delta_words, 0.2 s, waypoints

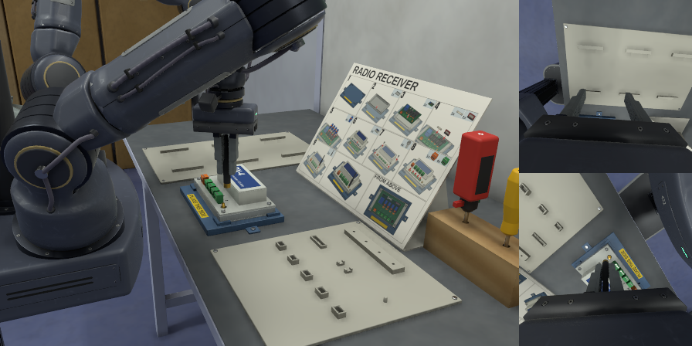R -61 327 856, 0 100 0, -98 0 18, 12. L -158 278 1225, 0 100 0, 93 0 37, 72. Base. Camera 443, 0 37 93, 100 0 0

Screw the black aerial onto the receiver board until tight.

R left 9 down 22 away 9 ccw 3 close 12 L right 0 B500500500
